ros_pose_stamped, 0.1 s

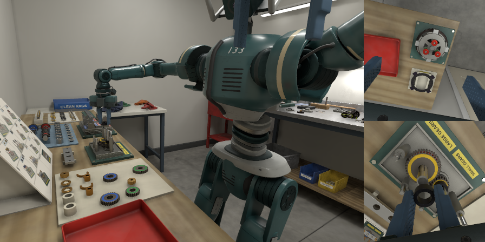R 372 -491 141, 1 0 -100, -87 49 0, 26. L 289 300 433, 0 0 -100, 0 100 0, 110. Base. Camera 564 515 379, -50 -83 -23, -86 51 3
right_pose: {position: {x: 0.3719, y: -0.4910, z: 0.1413}, orientation: {x: -0.505, y: 0.863, z: 0.000, w: 0.004}}
right_gripper: {position: 0.0260}
left_pose: {position: {x: 0.2885, y: 0.3001, z: 0.4332}, orientation: {x: 0.000, y: 1.000, z: 0.000, w: 0.000}}
left_gripper: {position: 0.1100}
base: {forward: 0.0000, left: 0.0000, turn_left: 0.000}

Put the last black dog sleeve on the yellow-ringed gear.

right_pose: {position: {x: 0.3715, y: -0.4928, z: 0.1393}, orientation: {x: -0.504, y: 0.864, z: -0.001, w: 0.003}}
right_gripper: {position: 0.0000}
left_pose: {position: {x: 0.2888, y: 0.3002, z: 0.4331}, orientation: {x: 0.000, y: 1.000, z: 0.000, w: 0.000}}
base: {forward: 0.0000, left: 0.0001, turn_left: 0.000}
